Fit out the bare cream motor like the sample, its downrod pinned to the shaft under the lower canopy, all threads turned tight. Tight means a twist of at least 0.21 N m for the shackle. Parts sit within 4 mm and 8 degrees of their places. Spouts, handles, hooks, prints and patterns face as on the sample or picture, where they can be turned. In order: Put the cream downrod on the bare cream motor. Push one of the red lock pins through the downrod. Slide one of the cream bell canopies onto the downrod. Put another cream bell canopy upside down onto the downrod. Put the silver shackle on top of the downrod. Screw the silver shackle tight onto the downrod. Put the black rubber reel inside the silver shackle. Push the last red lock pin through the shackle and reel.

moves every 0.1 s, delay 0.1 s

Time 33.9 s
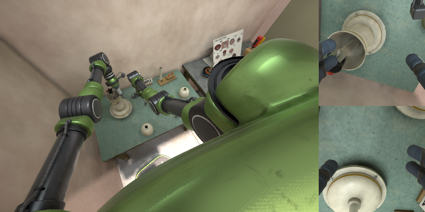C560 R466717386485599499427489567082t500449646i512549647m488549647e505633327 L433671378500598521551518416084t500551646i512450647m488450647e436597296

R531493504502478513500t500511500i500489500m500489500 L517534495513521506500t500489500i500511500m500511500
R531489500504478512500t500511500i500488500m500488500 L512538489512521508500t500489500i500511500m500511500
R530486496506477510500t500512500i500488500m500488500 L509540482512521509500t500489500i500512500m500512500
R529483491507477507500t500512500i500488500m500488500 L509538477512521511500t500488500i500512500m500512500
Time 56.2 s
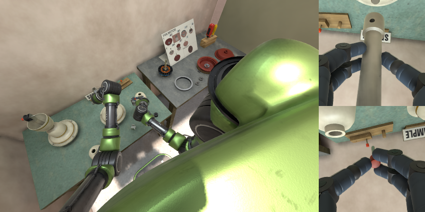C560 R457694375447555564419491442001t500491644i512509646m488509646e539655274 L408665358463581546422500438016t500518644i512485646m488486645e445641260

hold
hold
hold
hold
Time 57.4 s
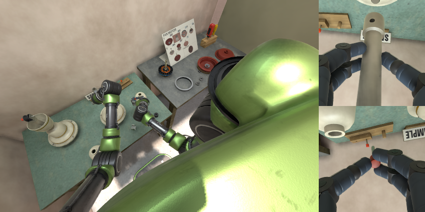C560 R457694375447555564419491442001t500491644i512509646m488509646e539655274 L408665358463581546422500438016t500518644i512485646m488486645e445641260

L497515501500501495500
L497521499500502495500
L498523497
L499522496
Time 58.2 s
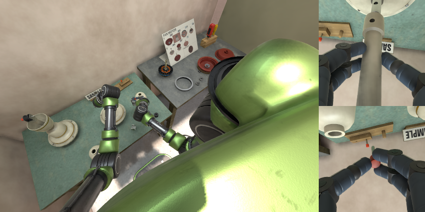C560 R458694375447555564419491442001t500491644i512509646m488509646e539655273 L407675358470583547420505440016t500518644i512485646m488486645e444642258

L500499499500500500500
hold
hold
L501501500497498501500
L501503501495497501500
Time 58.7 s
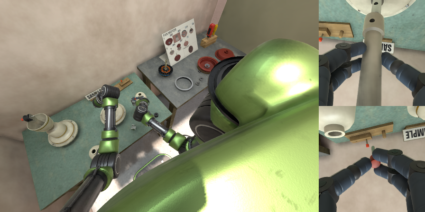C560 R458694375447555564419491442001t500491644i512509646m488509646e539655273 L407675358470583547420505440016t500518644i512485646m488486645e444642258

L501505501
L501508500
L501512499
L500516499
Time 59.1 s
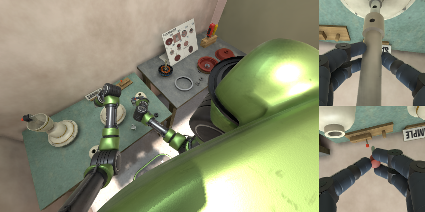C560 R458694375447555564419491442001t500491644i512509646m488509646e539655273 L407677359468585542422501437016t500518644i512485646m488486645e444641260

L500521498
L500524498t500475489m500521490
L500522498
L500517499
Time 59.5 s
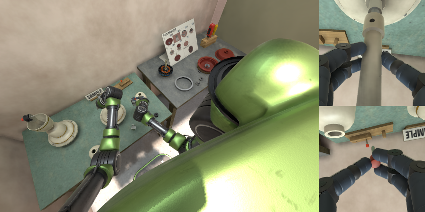C560 R458694375447555564419491442001t500491644i512509646m488509646e539655273 L407684359468585542422501437016t500518644i512485646m488486645e444641260

hold
L500504499
hold
hold
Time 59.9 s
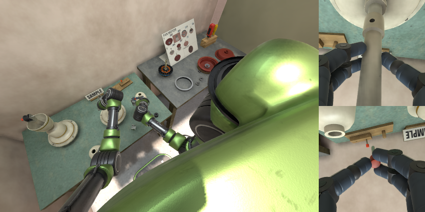C560 R458694375447555564419491442001t500491644i512509646m488509646e539655273 L407688359468585542422501437016t500518644i512485646m488486645e444641260

hold
R496500493501500503500
R491502485502499507500
R484504475502499512500
R479505466503498517500
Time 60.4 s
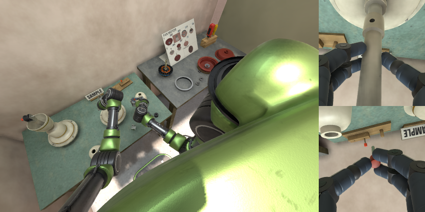C560 R456694373445553565420489441001t500491644i512509646m488509646e540655273 L407688359468585542422501437016t500518644i512485646m488486645e444641260

R474506459504497521500
R471507455504496524500
R467506450504496526500
R464505448502496527500
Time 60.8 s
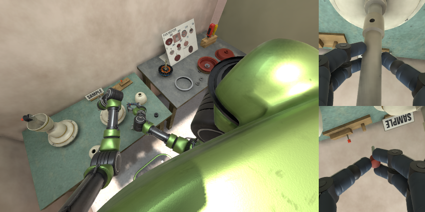C560 R446696359432534565426473438001t500491644i512509646m488509646e545654271 L407688359468585542422501437016t500518644i512485646m488486645e444641260

R463504450502496528500
R465507457503495527500
R467512470504494525500
R469517483504492522500
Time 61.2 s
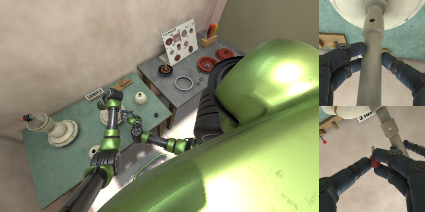C560 R436697347424514563437458435001t500491644i512509646m488509646e545655273 L407688359468585542422501437016t500518644i512485646m488486645e444641260

R471516496503493516500
R473512505502494510500
R480507507
hold
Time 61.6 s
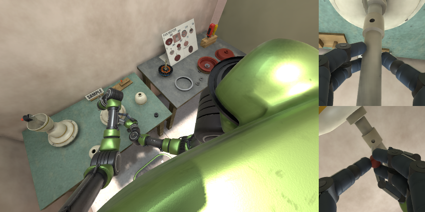C560 R426702346418498558451451428001t500491644i512509646m488509646e536655276 L407688359468585542422501437016t500518644i512485646m488486645e444641260

hold
hold
hold
hold
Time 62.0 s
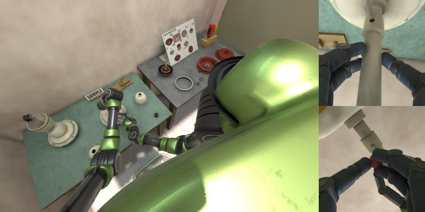C560 R425702347418498557451451428001t500491644i512509646m488509646e535655277 L407688359468585542422501437016t500518644i512485646m488486645e444641260

hold
R500499499
R499499499
R497499501500501501500
R495499502
R493499503
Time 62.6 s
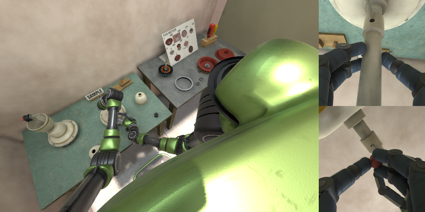C560 R424702347419497558451450429001t500491644i512509646m488509646e533655277 L407688359468585542422501437016t500518644i512485646m488486645e444641260

R493499504500501500500
R492499505
R492499506
R491499506
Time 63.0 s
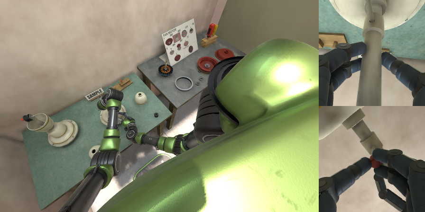C560 R422702349419497559450450429001t500491644i512509646m488509646e532655278 L407688359468585542422501437016t500518644i512485646m488486645e444641260

R491499505
hold
hold
hold
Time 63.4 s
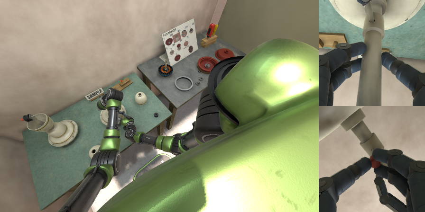C560 R420702350419497559450450429001t500491644i512509646m488509646e529655279 L407688359468585542422501437016t500518644i512485646m488486645e444641260

hold
hold
R496499502
R493500505501499501500
R489500508
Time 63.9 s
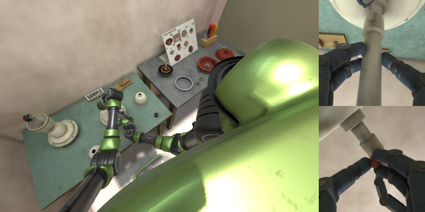C560 R419702351419497559450450429001t500491644i512509646m488509646e528655279 L407688359468585542422501437016t500518644i512485646m488486645e444641260

R487500510
R486499510
R485498510
R487499509
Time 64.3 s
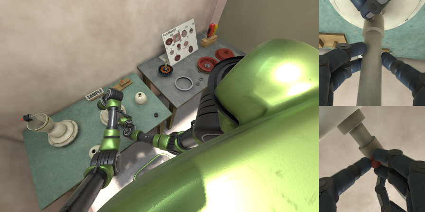C560 R416702354419496558451450428001t500491644i512509646m488509646e524654281 L407688359468585542422501437016t500518644i512485646m488486645e444641260

R489498508
R493499505
hold
L501499498499500500500
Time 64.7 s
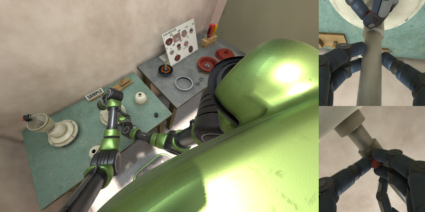C560 R413702356419496558451450428001t500492644i512509646m488509646e520653283 L407688359468585542422501437016t500518644i512485646m488486645e444641260

hold
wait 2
Rt500508496i500493497m500493497 L501499499500500500500
R498498500t500499499i500501499m500501499
Rt500489501i500509500m500509500
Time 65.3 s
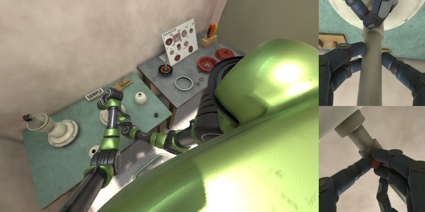C560 R413702356418496558451450428001t500491644i512509646m488509646e520653283 L407688359467585542422501437016t500518644i512485646m488486645e444641260

R499498499t500486502i500512501m500512501
R500499499t500486502i500513502m500513502
R502499498t500493501i500507501m500512502
R504499496t500498500
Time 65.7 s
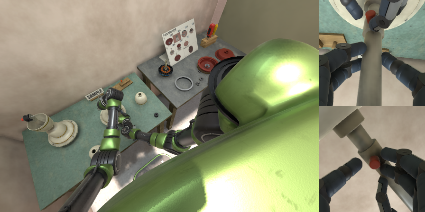C560 R413702356419496558451450428026t500477646i512521647m488520646e520653282 L407688359467585542422501437016t500518644i512485646m488486645e445641260

R507500495m500501500
R510500492m500498500
R512499491i500499500
R510499492
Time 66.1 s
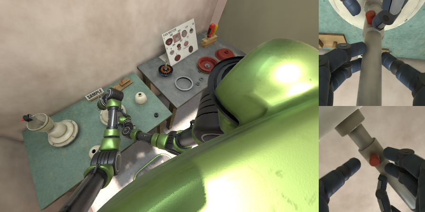C560 R415702354419496558451450428029t500477645i512523647m488523647e523654281 L407688359467585542422501437016t500518644i512485646m488486645e445641260

hold
hold
hold
hold
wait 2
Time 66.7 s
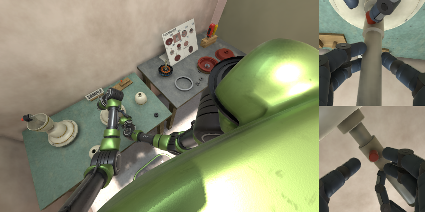C560 R417702353419496558451450428028t500477645i512522647m488522647e525654281 L407688359467585542422501437016t500518644i512485646m488486645e444641260

R501500499
hold
Lt500475488i500522489m500520491
R501500500
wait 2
R501499499
hold
R505498496500501500500t500492500i500509500m500508500 Lt500487495i500512495m500511496
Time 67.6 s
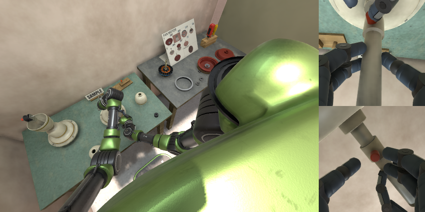C560 R417702353419496558451450428028t500477645i512522647m488522647e525654281 L407688359467585542422501437016t500518644i512485646m488486645e445641260

R512497492500502499500t500483500i500517500m500516500 L501499498t500501500i500501500m500501500
R519495488499505496500t500476500i500524500m500524500 Lt500501500i500499500m500499500
R523493488498508492500t500474500i500527500m500527500 Lt500502500i500497500m500497500
R525495488495510488500t500473500i500528500m500528500 L502500497t500503500i500496500m500496500
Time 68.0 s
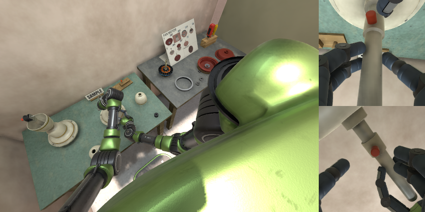C560 R420702351420498560448451430065t500458646i512540647m488540647e527655279 L407687359467585542422501437020t500521645i512483646m488484646e445641260

R526499489492511483500t500476500i500525499m500523500 L503500496t500508500i500490500m500490500
R532506492490509480500t500484500i500518499m500518499 L506500491t500509500m500489500
R541511498490506479500t500490499i500510499m500511499 L512499484t500505500i500493500m500492500
R551515508493502479500 L518497477500501500500t500505500i500493500m500493500
